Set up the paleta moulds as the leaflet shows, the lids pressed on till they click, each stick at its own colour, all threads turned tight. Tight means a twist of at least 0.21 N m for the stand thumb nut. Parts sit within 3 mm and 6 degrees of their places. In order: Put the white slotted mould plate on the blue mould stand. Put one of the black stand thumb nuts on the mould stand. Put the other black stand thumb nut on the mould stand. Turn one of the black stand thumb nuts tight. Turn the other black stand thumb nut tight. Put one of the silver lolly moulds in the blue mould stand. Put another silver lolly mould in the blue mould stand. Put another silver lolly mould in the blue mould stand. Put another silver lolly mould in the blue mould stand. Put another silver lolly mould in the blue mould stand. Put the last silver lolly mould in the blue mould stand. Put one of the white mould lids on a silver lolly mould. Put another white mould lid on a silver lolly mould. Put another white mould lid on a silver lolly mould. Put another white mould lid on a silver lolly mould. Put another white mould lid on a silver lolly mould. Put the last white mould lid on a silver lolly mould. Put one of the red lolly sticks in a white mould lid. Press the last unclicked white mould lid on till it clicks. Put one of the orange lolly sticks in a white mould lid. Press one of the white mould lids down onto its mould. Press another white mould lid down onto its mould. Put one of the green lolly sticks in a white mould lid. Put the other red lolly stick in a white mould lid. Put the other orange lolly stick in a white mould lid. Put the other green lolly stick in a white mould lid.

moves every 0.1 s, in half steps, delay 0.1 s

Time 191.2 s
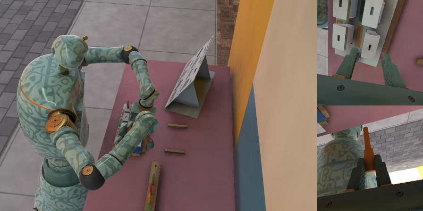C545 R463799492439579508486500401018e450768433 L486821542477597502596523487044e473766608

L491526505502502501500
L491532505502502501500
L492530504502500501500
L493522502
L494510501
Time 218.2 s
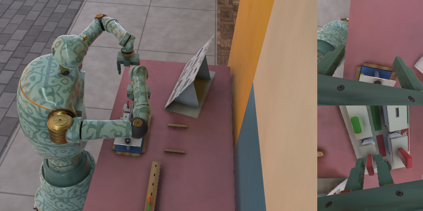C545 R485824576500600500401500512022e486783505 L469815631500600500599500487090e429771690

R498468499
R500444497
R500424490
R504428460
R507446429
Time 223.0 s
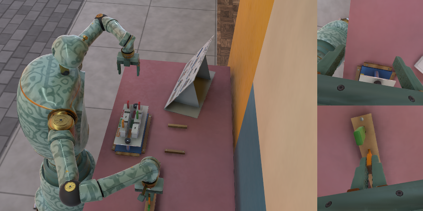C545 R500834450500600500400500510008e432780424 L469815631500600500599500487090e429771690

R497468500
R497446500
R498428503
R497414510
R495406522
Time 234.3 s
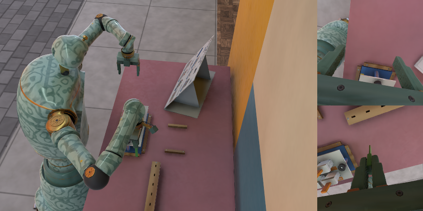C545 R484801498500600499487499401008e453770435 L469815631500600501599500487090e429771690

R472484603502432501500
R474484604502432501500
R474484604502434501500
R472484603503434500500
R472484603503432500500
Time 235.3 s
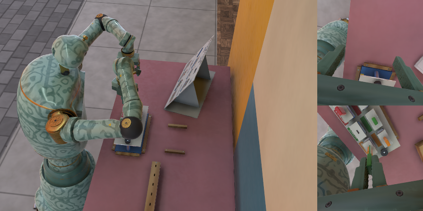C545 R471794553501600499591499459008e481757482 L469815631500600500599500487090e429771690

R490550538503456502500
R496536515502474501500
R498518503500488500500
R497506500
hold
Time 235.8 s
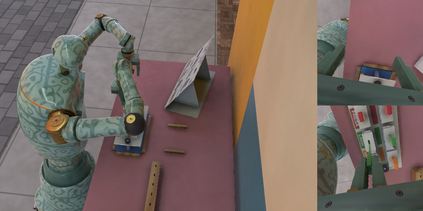C545 R469803560500600500599500488008e484761490 L469815631500600500599500487090e429771690

hold
R499508504
R500516510
R500520510
R499520504
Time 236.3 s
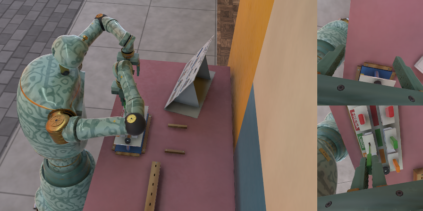C545 R469806561500600500599500487008e484763492 L469815631500600500599500487090e429771690

R498518499
R498516499
hold
hold
hold
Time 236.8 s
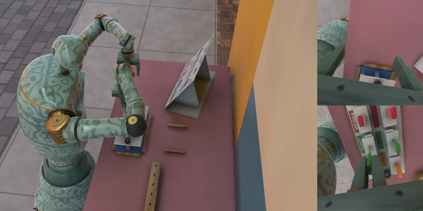C545 R469810562500600500599500487008e485765492 L469815631500600500599500487090e429771690

R498514499e503518500
R500530500
R500544500
R498552499
R498546499
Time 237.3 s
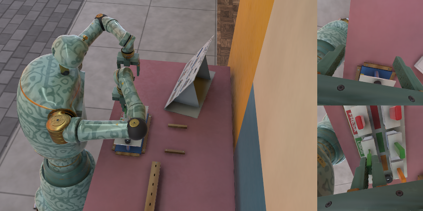C545 R469818562500600500599500488008e486770492 L469815631500600500599500487090e429771690

R500534500
R500518500
hold
hold
R500504500501500498514
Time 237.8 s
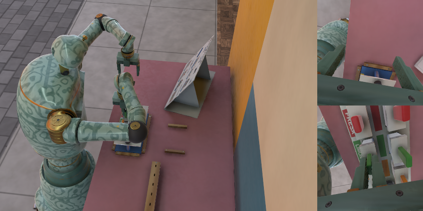C545 R469823561500600500599500488008e486775492 L469815631500600500599500487090e429771690

hold
hold
hold
R497496500
R498482499
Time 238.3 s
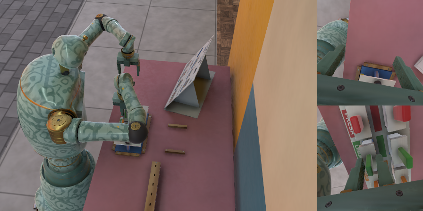C545 R469824562500600500599500488022e486775492 L469815631500600500599500487090e429771690

R500464500500500500527
R502438504500508500500
R504416511499516502540
R514412531499524502540
R527420552500532500531
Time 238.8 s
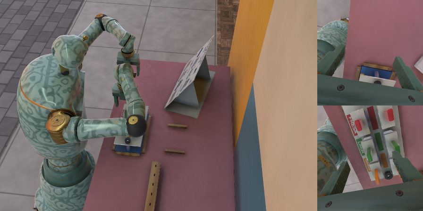C545 R470808564500600500598500479089e485767493 L469815631500600500599500487090e429771690

R537438570500534500500
R539458577500530500500e490476574
R531474560500522500500
R520484539501514498500
R509492517
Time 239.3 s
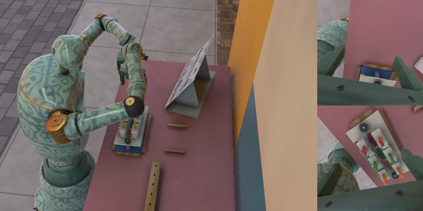C545 R479795581499600499589500454109e482756509 L469815631500600500599500487090e429771690

R502498504501502498500
hold
hold
hold
hold
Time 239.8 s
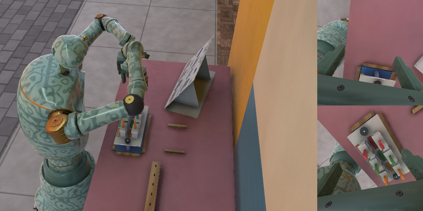C545 R480795582500600500588500452109e482756511 L469815631500600500599500487090e429771690

hold
hold
hold
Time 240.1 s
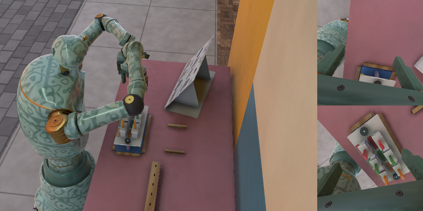C545 R480795582500600500588500452109e482756511 L469815631500600500599500487090e429771690

R500498500
done
